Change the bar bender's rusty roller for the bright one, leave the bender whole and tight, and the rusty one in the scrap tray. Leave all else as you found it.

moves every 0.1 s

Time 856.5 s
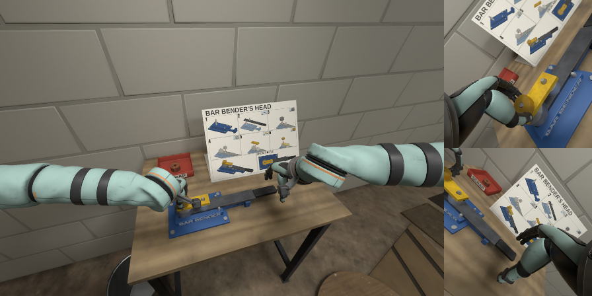C537 R538601334500600500473500596071t513498605i518581606m504581605e612538283 L468617332500600500498500400034t514484604i518436605m503438605e397556291

L501498499500527500500
L500498499500527500500t500471491i499519495m501509497
L501498499500523500500t500472491
L501498499500515499500t499473491e494496495
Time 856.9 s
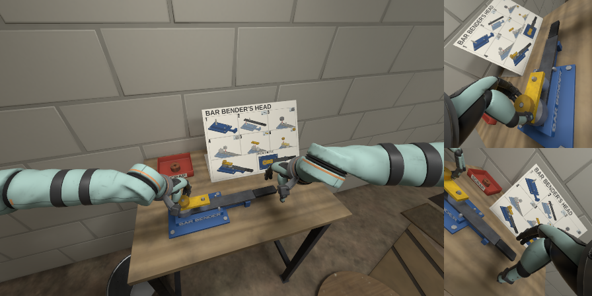C537 R538601334500600500473500596071t513498605i518581606m504581605e612538283 L468617333499600500461500408034t516484604i517436605m503438605e390556286

L501498499500511499500
L501498499500510500500t497473492i500518496
L501498498500510500500
L501498499500500500500t495473492m501508498
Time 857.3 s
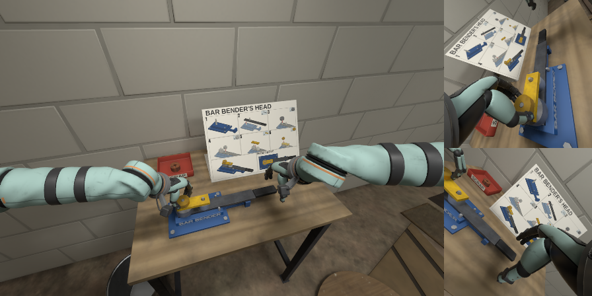C537 R538601334500600500473500596071t513498605i518581606m504581605e612538283 L468617332500600500447500415033t517483604i517436605m503439605e389555285

hold
hold
Lt495473492
hold
Lt494474492i500517496m501507498
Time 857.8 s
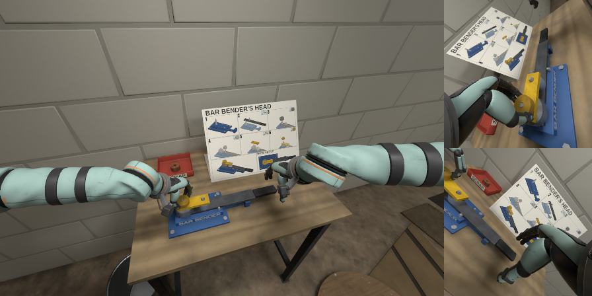C537 R538601334500600500473500596071t513498605i518581606m504581605e612538283 L468617333500600500451500413034t515484605i517437605m503439605e389555285

L500499499500509500500t494475492i500516496
L500499499500520500500t494476493
L500499499500526500500
L500499499500528500500t493474492i499517496m502508498
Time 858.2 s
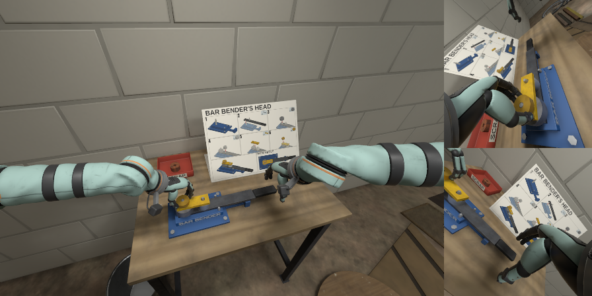C537 R538601334500600500473500596071t513498605i518581606m504581605e612538283 L468617332500600500428500431033t516484604i518437605m502438605e388554284

L500498499500520500500
L499498500501508500500t492473491m502509497
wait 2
Lt495483496i501511498m501506498
L499497500t498496500i500503500m500502500
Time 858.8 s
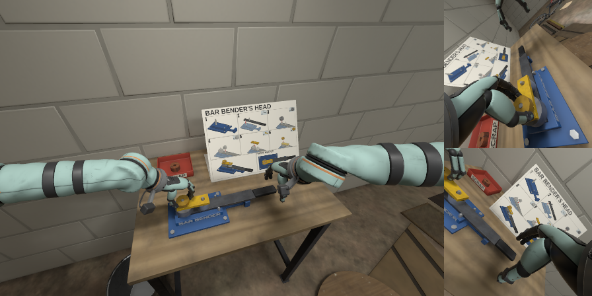C537 R538601334500600500473500596071t513498605i518581606m504581605e612538283 L468617333500600500420500439033t517483604i517437605m503438605e387553284

Lt500501500i500499500m500499500
L499496500t499501500i499499500m500499500
L499496499500501500500t498501500i500498500m500498500
L500494499i500500499m500499500
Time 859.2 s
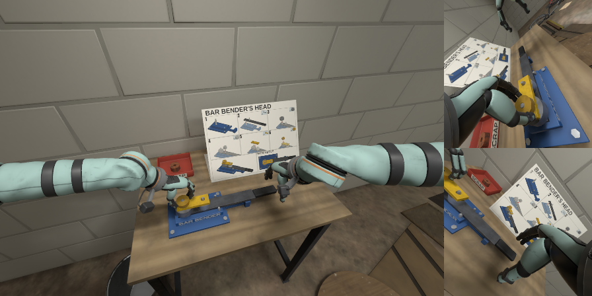C537 R538601334500600500473500596071t513498605i518581606m504581605e612538283 L468616332500600500420500440038t518486605i517435606m503436606e387553283

L500487499t498505500i500496500m500495500
L500479499t497511499i500490500m500490500
L498474498500499500500t497515499i500485500m500486499
L495473496500497500500t497515500i501485500m500485500
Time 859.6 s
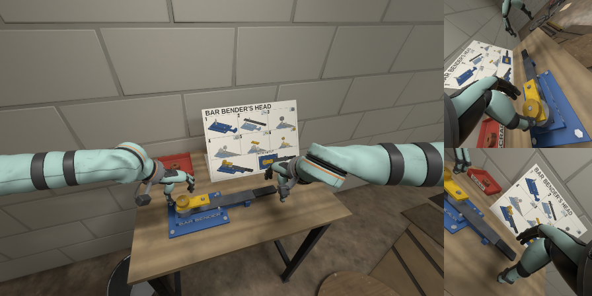C537 R538601334500600500473500596071t513498605i518581606m504581605e612538283 L468608332500600500420501440057t515495604i517425606m503427606e387548282

L490477494500492500500t498509500i501491500m500490500
L486482493500487500500
L482485492500484500500
L481486491500482500500
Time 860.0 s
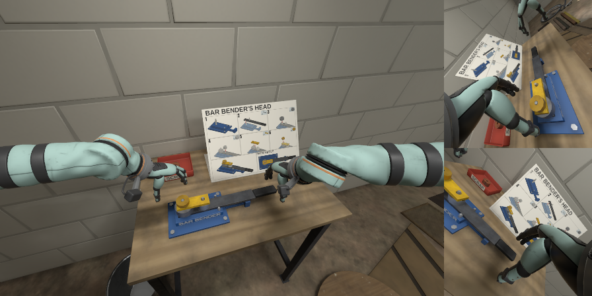C537 R538601334500600500473500596071t513498605i518581606m504581605e612538283 L462600330500600501432501427075t513504604i518416605m503417606e382542276

L480486491500482500500
L480486490499483500500
L481486490499483500500
L481487491500484501500
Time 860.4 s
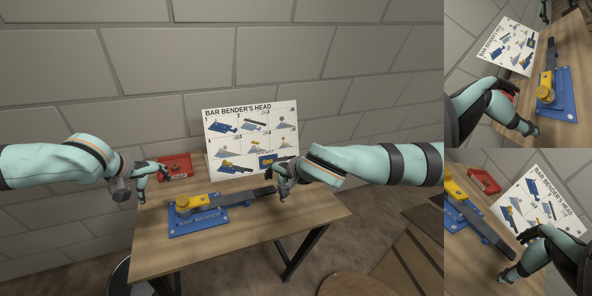C537 R538601334500600500473500596071t513498605i518581606m504581605e612538283 L453594326501600500455501411075t513504604i518416605m503417606e378538268

L485490493500487501500
L490492495500491500500
L495495497500495500500
hold
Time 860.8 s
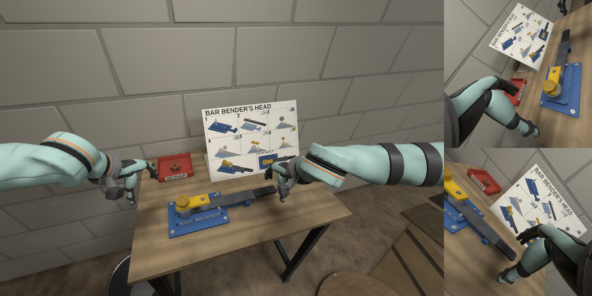C537 R538601334500600500473500596071t513498605i518581606m504581605e612538283 L448591324500600501468501405075t513504604i518416605m503417606e376536264

hold
hold
hold
hold
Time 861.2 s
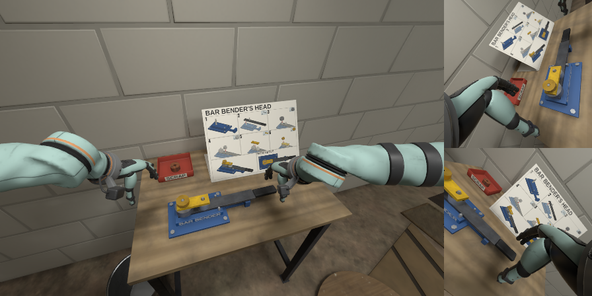C537 R538601334500600500473500596071t513498605i518581606m504581605e612538283 L448591324500600500468500405075t513504604i518416605m503417606e376536264

hold
hold
hold
hold
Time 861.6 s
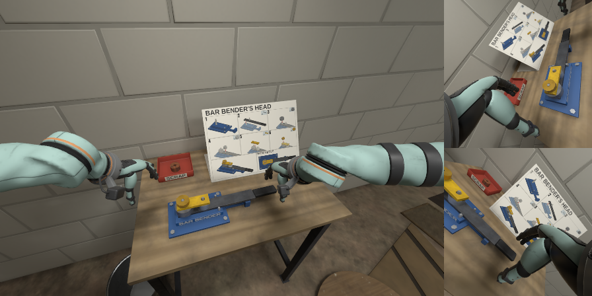C537 R538601334500600500473500596071t513498605i518581606m504581605e612538283 L448591324500600500468500405075t513504604i518416605m503417606e376536264

done
